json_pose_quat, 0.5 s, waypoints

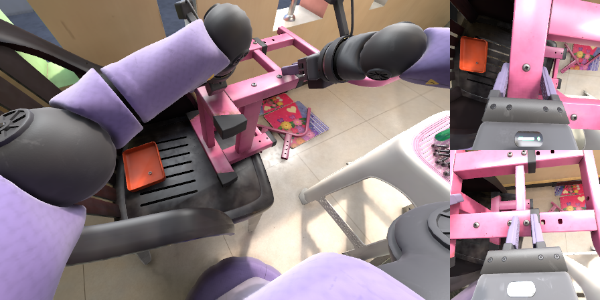R 467 -326 672, 81 3 -59, 4 -100 0, 19. L 535 -142 649, 59 2 -80, 1 -100 -1, 50. Camera 214 -34 905, 47 -24 -85, -45 -89 0
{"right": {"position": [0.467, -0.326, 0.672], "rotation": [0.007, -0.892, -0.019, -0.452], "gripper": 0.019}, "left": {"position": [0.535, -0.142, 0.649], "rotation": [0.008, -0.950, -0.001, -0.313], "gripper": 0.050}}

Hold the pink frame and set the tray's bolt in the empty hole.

{"right": {"position": [0.449, -0.337, 0.723], "rotation": [0.002, -0.902, -0.011, -0.431], "gripper": 0.044}, "left": {"position": [0.535, -0.142, 0.648], "gripper": 0.068}}
